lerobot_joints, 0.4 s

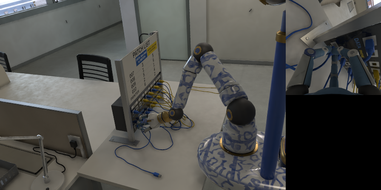R joints 51 55 38 131 -6 -53 26, 592 -95 96, 88 -3 -47, 20 -88 44, 5, tips 0 -13 145, 3 1 140, -10 10 145. Torso joints 563. Base. Camera -11 970 938, 41 -78 -47, -91 -41 -12
{"j1.pos": 51.2, "j2.pos": 54.9, "j3.pos": 38.1, "j4.pos": 131.0, "j5.pos": -5.9, "j6.pos": -52.9, "j7.pos": 25.8, "grip.pos": 3, "thumb_x.pos": 0.0, "thumb_y.pos": -13.1, "thumb_z.pos": 144.9, "index_x.pos": 3.3, "index_y.pos": 1.2, "index_z.pos": 140.3, "middle_x.pos": -10.0, "middle_y.pos": 10.2, "middle_z.pos": 145.1, "t1.pos": 563.2, "forward.pos": 0.0, "left.pos": 0.0, "turn_left.pos": 0.0}

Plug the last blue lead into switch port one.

{"j1.pos": 50.8, "j2.pos": 55.1, "j3.pos": 38.1, "j4.pos": 130.1, "j5.pos": -5.7, "j6.pos": -52.2, "j7.pos": 25.8, "grip.pos": 4, "thumb_x.pos": 0.0, "thumb_y.pos": 6.9, "thumb_z.pos": 132.9, "index_x.pos": -12.1, "index_y.pos": -7.0, "index_z.pos": 128.0, "middle_x.pos": 13.9, "middle_y.pos": -8.0, "middle_z.pos": 126.1, "t1.pos": 563.2, "forward.pos": 0.1, "left.pos": 0.1, "turn_left.pos": 0.0}
